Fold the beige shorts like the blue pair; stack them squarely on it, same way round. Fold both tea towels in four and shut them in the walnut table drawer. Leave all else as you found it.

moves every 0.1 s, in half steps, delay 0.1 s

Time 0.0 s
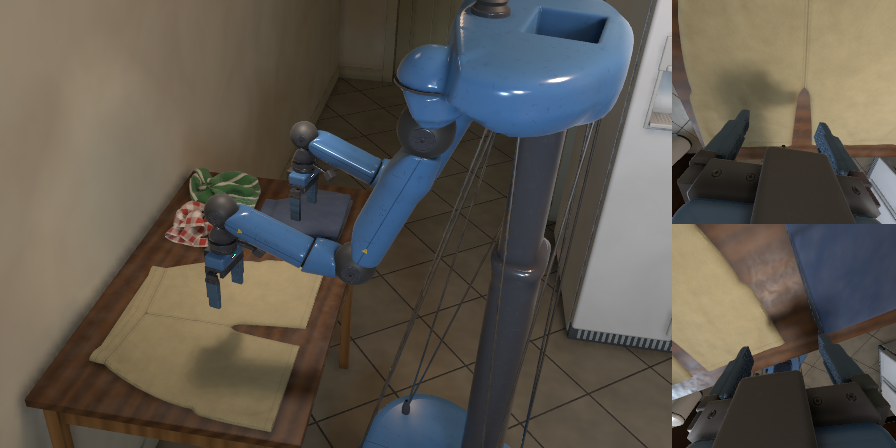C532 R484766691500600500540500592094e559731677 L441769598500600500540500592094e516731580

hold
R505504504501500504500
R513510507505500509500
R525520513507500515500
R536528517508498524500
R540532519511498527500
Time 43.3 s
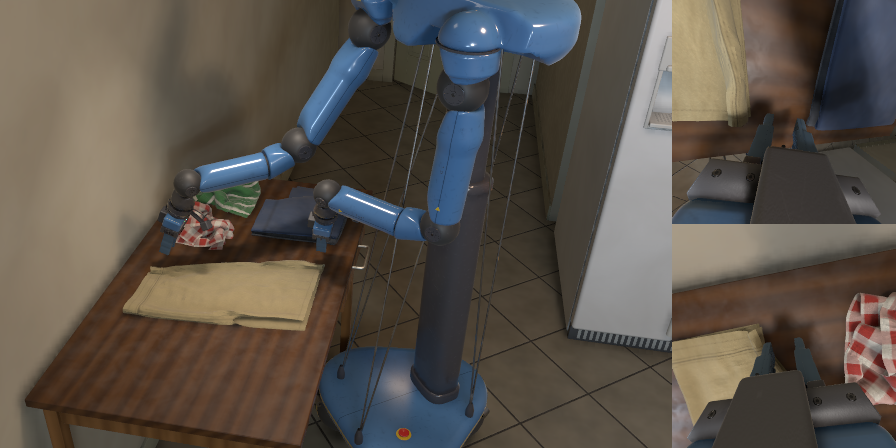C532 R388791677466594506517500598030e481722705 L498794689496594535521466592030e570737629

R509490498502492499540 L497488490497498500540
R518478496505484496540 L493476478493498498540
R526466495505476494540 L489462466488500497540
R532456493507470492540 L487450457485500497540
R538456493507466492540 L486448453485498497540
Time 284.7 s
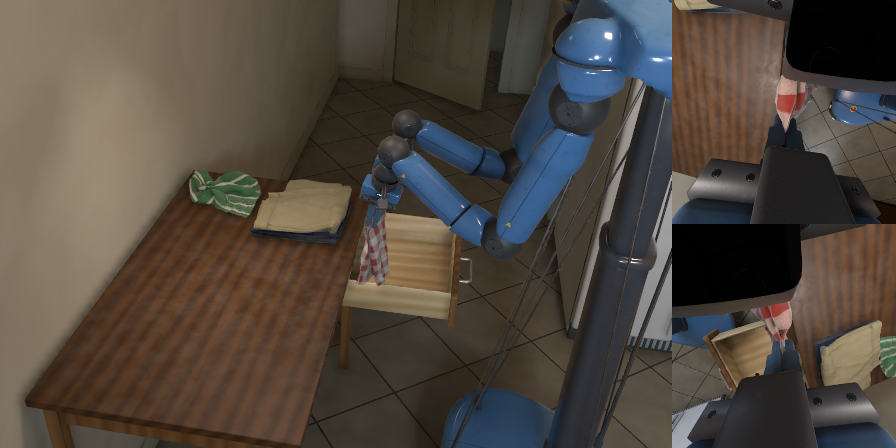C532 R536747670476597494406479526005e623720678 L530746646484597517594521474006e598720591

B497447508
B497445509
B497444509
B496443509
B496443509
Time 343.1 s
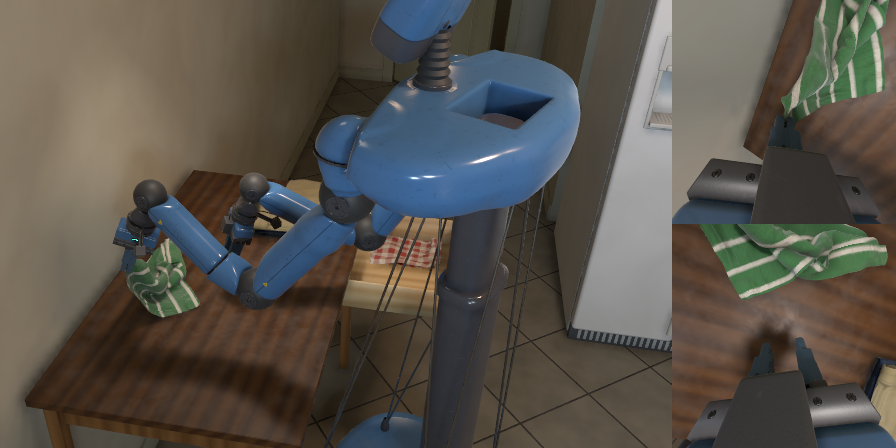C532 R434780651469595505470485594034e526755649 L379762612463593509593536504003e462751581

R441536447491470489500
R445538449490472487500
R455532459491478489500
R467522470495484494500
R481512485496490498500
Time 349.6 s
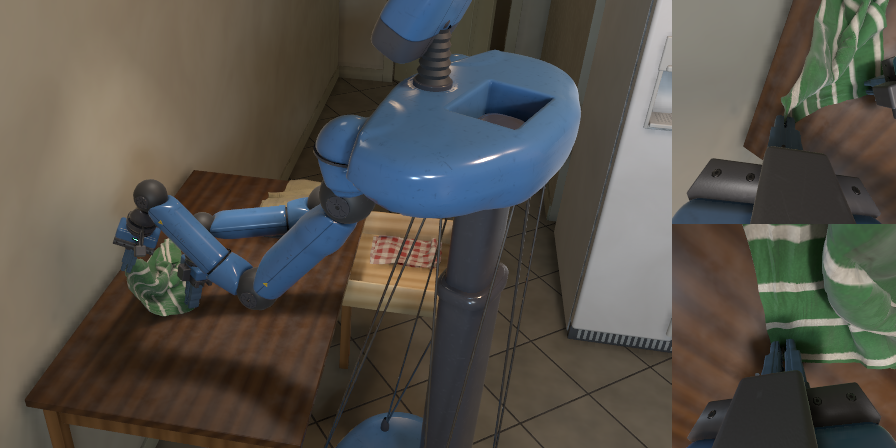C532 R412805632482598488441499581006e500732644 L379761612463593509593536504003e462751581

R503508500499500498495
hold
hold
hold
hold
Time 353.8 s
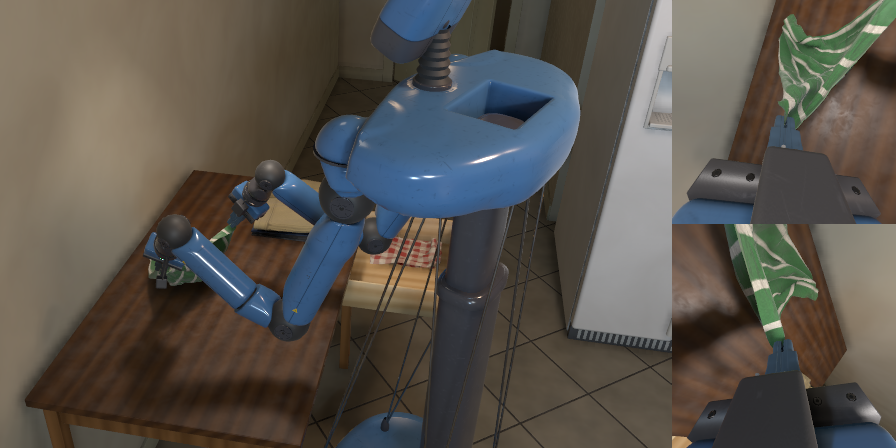C532 R437762666453582533433443548002e531758648 L400761614470579553592539494003e480762568

R503462500e502462499 L503462500e503462500
R503454500e497460500 L503454500e498460501
R500448500e494458499 L500448500e494458502
R500454500e497458500 L500454500e496458501
R500460500e500460500 L500460500e500460500
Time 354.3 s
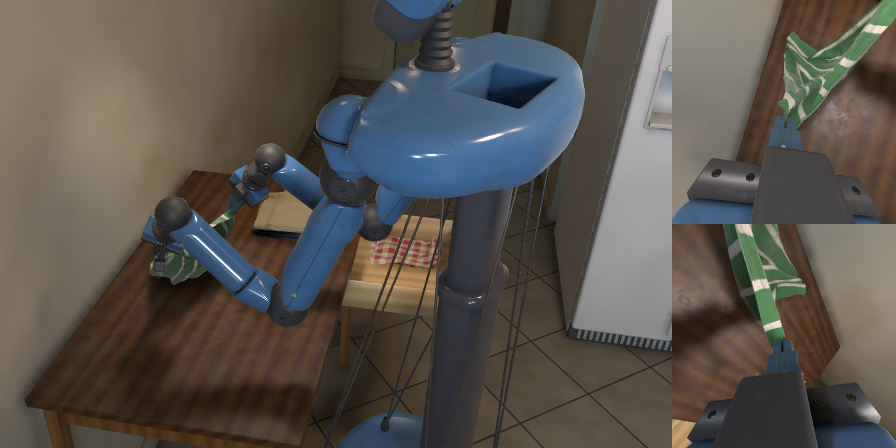C532 R438749666453582533434443548002e531748648 L400748614470579553592539494003e479752568

R500462500e502460499 L500462500e500460500
R500460500e500460500 L500460500e500460500
R500458500e500460500 L502458499e500460500
R500460500e502460499 L502460499e502460499
R500462500e502460499 L500462500e502460499
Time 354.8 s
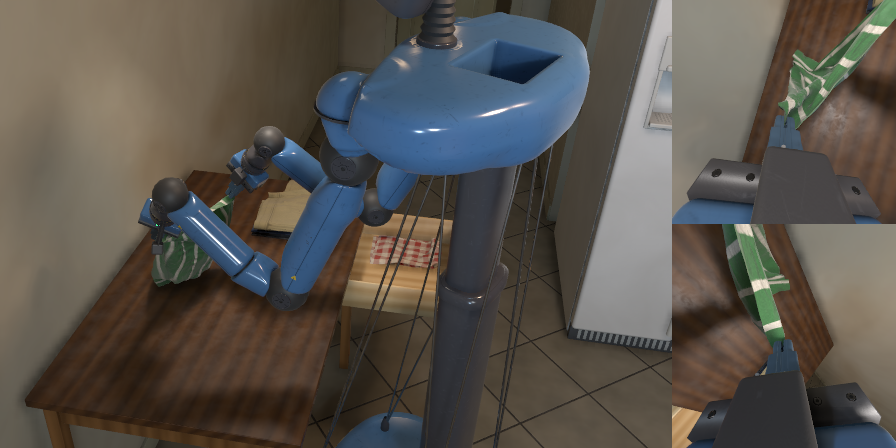C532 R437738666453582533434443548002e531736648 L400737614470579553592539494003e479741568

R502462499e502460499 L500462500e500460500
R502458499e500460500 L500458500e500460500
R501460502e500460500 L500458500e500460500
R501460502e500460500 L500460500e502460499
R500458500e500460500 L502460499e500460500
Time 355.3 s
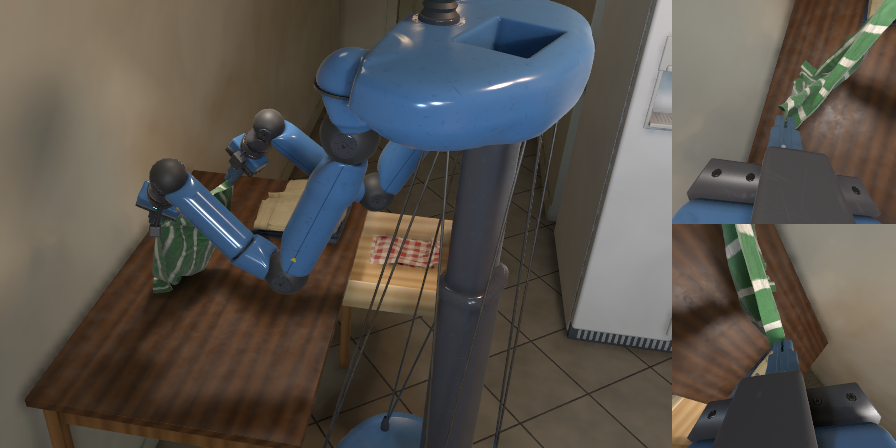C532 R437727666453582533433443548002e531725648 L400726614470579553592539494003e479729568

R500458500e500460500 L502460499e500460500
R500464500e503462500 L500464500e503462500
R500474500e507464499 L500472500e507464499
R502484499e507476499 L500484500e507476499
R502494499
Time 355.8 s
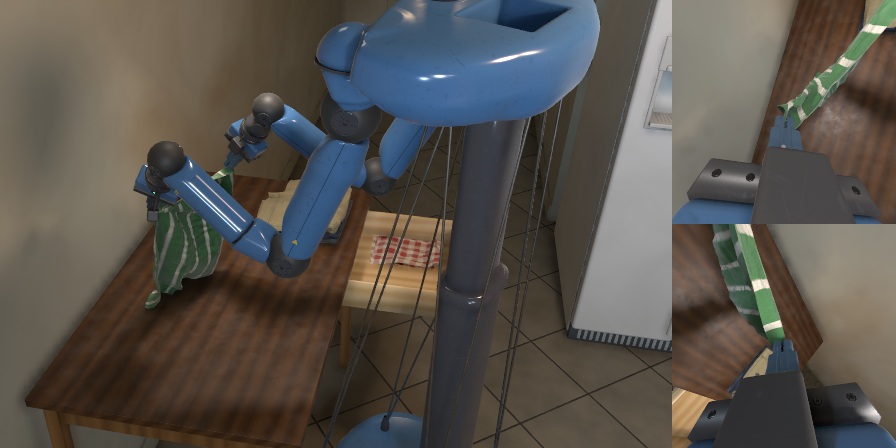C532 R437718666453582533434443548002e531714648 L400717614470579553592539494003e480718568

hold
hold
L500496500
hold
hold
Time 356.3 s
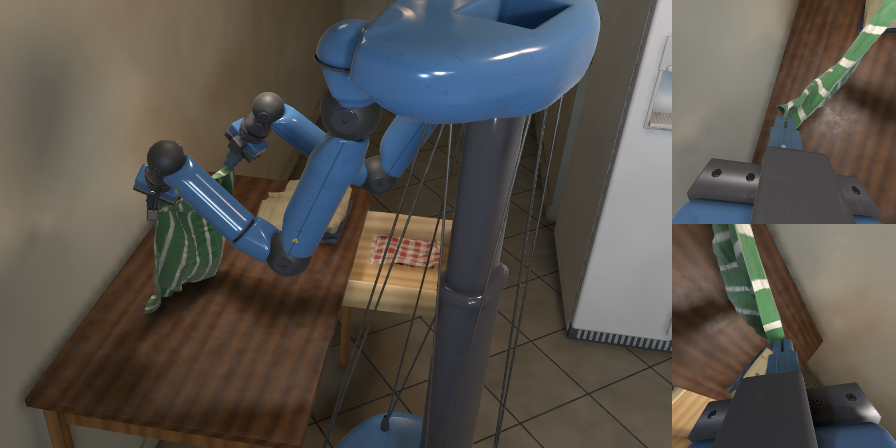C532 R437718666453582533433443548002e532713648 L400717614470579553592539494003e480717568

hold
hold
hold
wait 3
R504486502502500503500 L503488500502500503500
R506474505506500508500 L506474501503500508500
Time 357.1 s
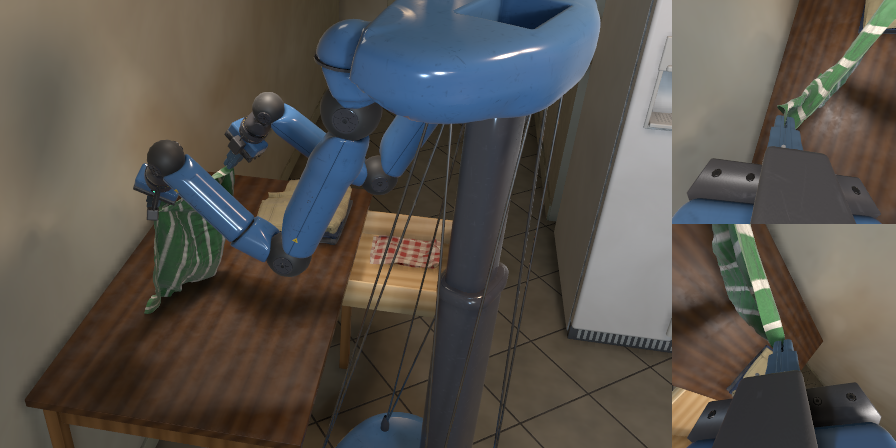C532 R437717666453582534434442548002e532713648 L400716614470579553592539494003e480717568

R511460507509500511500 L507462499507500512500
R515450506510500513500 L510454500511500514500
R516446505511500514500 L514450499511500514500
R516448505512500516500 L514448499509500515500
R519448505512500516500 L514450499511500517500
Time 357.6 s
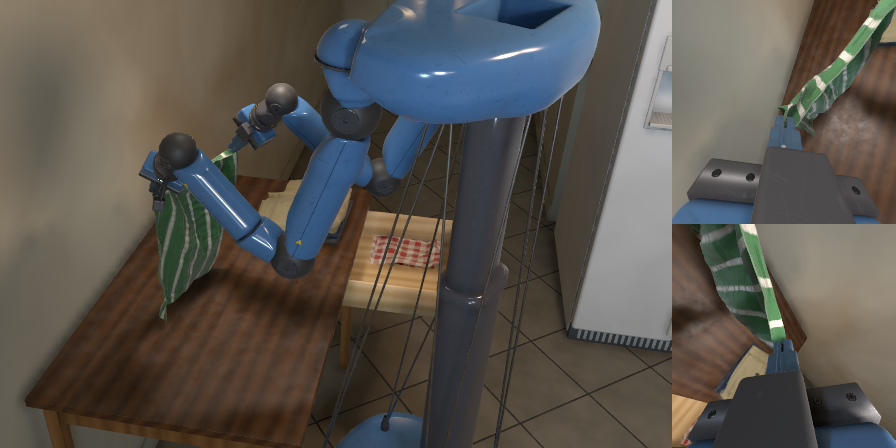C532 R441705668444572540441431542002e534714647 L403705614461570559586550498003e482718567

R521450504512500516500 L516450498512500516500
R522452503512500516500 L519450495512500516500
R524450502514500517500 L521452494512500519500
R528450501513500520500 L524452492513500520500
R530454499512500519500 L527454492512500519500
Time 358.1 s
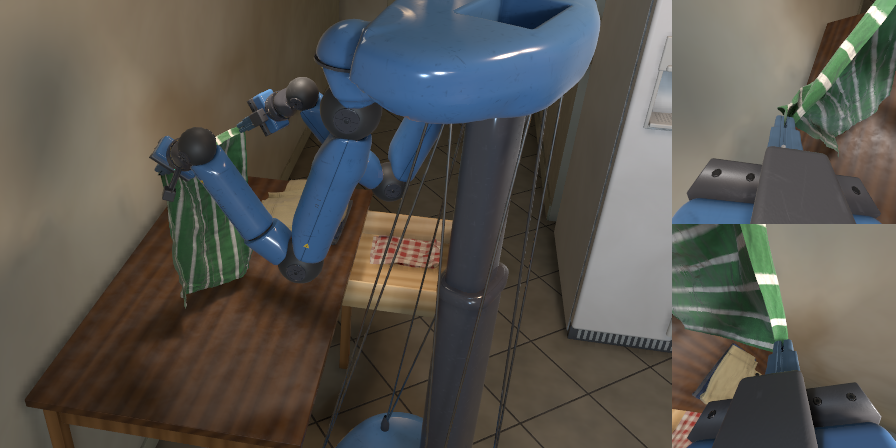C532 R447691668433557548453418533002e539716646 L408691613451555567577563504003e487720565

R527464499511502514500 L522462493509500515500
R520474500507502509500 L514474495506500511500
R508486501504500505500 L505486496505500506500
hold
hold
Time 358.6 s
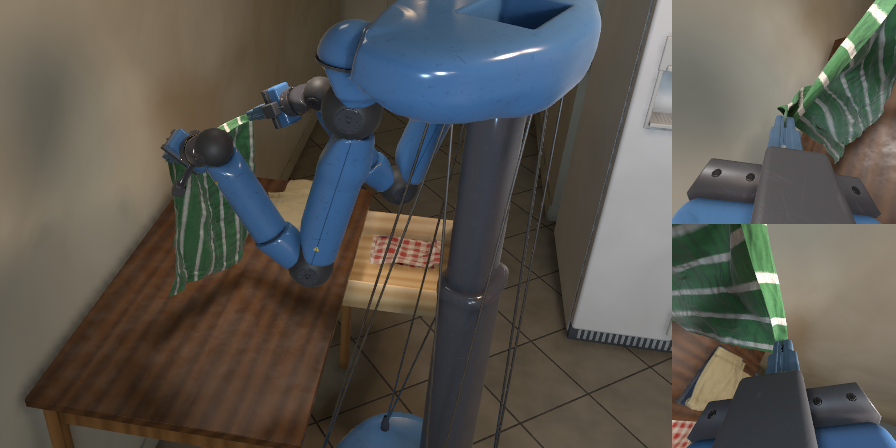C532 R452684668428547551462412527002e544718645 L413683612446545571570570509003e492721564

hold
hold
hold
hold
hold
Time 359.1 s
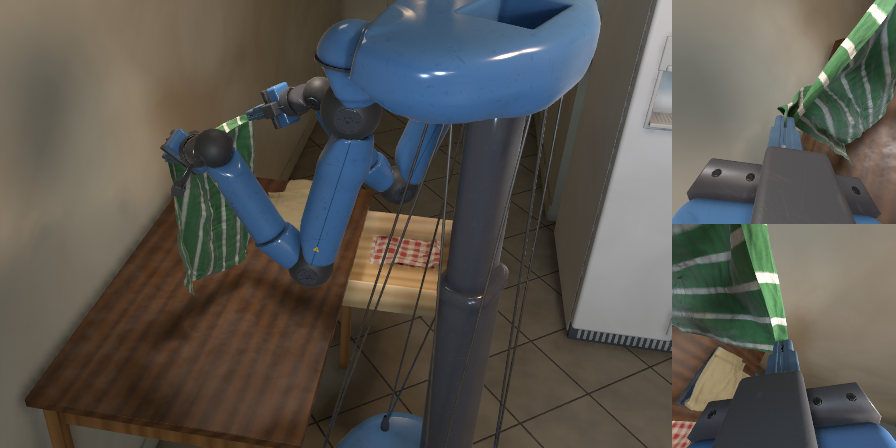C532 R452684668428547551462412527002e544718645 L412683612446545571570570509003e492721564

hold
hold
hold
hold
hold
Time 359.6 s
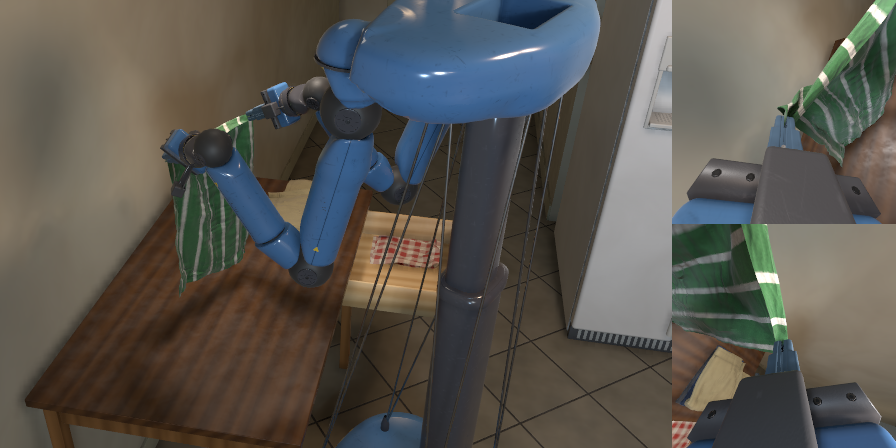C532 R452684668428547551462412527002e544718645 L412683612446545571570570509003e492721564

hold
hold
hold
hold
hold
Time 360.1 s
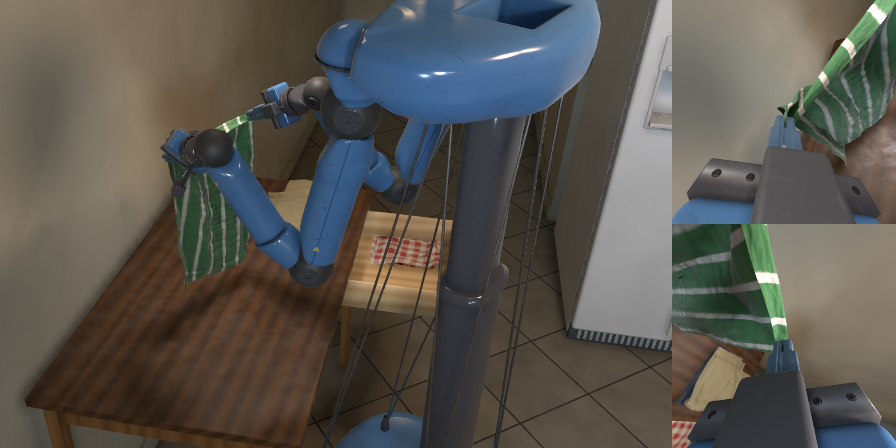C532 R452684668428547551462412527002e544718645 L412683612446545571570570509003e492721564

hold
hold
hold
hold
hold
